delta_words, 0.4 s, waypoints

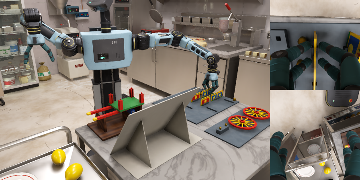R -508 280 1165, 0 100 0, 96 0 28, 112, tips 19 -66 131, 19 66 131, -19 66 131, -19 -66 131. L 514 601 1483, 0 100 0, 62 0 -79, 12, tips 18 14 131, 19 -15 131, -19 -14 131, -19 14 131. Base. Camera 645, -1 37 93, 100 2 0

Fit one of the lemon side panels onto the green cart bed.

R right 0 tipaway 0 L right 0 close 12t500491500i500507500m500508500r500493500 B500500500
